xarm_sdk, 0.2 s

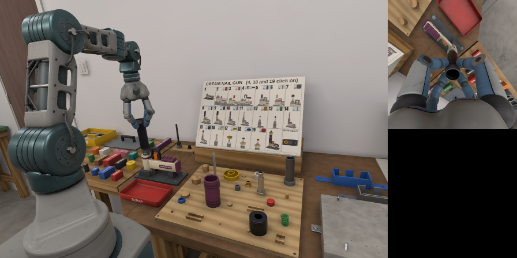R 542 162 217, 0 0 -100, 9 100 0, 31, tips 0 -25 157, 25 0 157, 0 25 157, -25 0 157. Base. Camera -156 -351 446, 88 37 -31, 35 -93 -11
arm.set_servo_cartesian([542.2, 161.6, 217.1, -179.9, 0.0, 175.0])
arm.set_gripper_position(164)
arm.move_thumb(0.0, -24.6, 157.5)
arm.move_index(25.4, 0.0, 157.3)
arm.move_middle(0.0, 25.5, 157.4)
arm.move_ring(-24.6, 0.0, 157.1)
base.move(0.0, 0.0, 0.0)

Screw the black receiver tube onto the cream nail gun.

arm.set_servo_cartesian([542.1, 162.0, 204.0, -179.9, 0.1, 175.0])
arm.set_gripper_position(88)
arm.move_thumb(0.0, -17.3, 154.9)
arm.move_index(13.2, 0.0, 152.0)
arm.move_middle(0.0, 12.7, 152.3)
arm.move_ring(-14.4, 0.0, 152.8)
